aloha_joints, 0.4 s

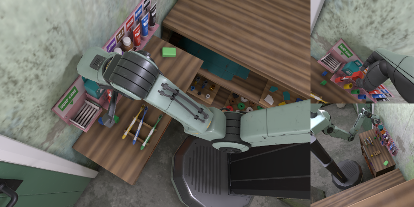R joints 3 23 113 -26 -100 3, 641 -120 1099, -7 -27 -96, 91 -41 4, 17, tips 19 31 148, 20 82 150, 8 52 85, -13 50 77. Torso joints 745. Camera 504 155 1654, -3 -37 -93, -99 -11 7
[0.055, 0.404, 1.973, -0.452, -1.751, 0.047, 0.15, 0.019, 0.031, 0.148, 0.020, 0.082, 0.150, 0.008, 0.052, 0.085, -0.013, 0.050, 0.077, 0.745]

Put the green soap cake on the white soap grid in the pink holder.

[0.165, 0.349, 2.047, -0.390, -1.731, -0.132, 0.29, 0.019, 0.019, 0.149, 0.019, 0.094, 0.150, 0.008, 0.052, 0.088, -0.013, 0.048, 0.080, 0.745]
